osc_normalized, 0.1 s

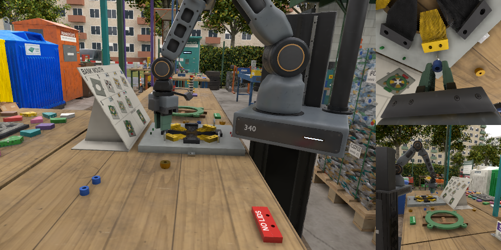R 237 -330 81, 0 -1 -100, 25 97 -1, 19. Base. Camera 884 152 302, -83 -49 -26, -52 85 3

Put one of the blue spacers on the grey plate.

[0.000, 0.000, -0.015, 0.000, 0.000, 0.000, 0.79, 0.000, 0.000, 0.000]
